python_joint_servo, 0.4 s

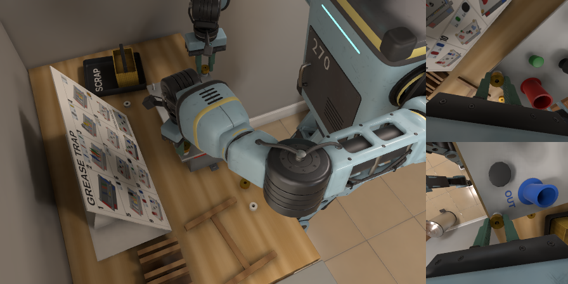R joints 79 58 -76 129 79 -94 156, 342 -245 987, 0 0 -100, 100 4 0, 27. L joints 101 15 -100 87 91 -80 -156, 467 29 987, 0 0 -100, -74 -67 0, 27. Torso joints 505. Base. Camera 559 524 1705, -19 -55 -81, -96 26 5
right.servo_j([1.385, 1.018, -1.328, 2.247, 1.374, -1.634, 2.730])
right.gripper.move(0.027)
left.servo_j([1.768, 0.259, -1.747, 1.516, 1.593, -1.395, -2.724])
left.gripper.move(0.027)
torso.move(0.505)
base.move(0.000, 0.000, 0.000)

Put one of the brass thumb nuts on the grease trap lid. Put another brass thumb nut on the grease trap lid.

right.servo_j([1.392, 1.020, -1.345, 2.247, 1.370, -1.623, 2.212])
right.gripper.move(0.039)
left.servo_j([1.760, 0.258, -1.743, 1.517, 1.584, -1.397, -2.202])
left.gripper.move(0.040)
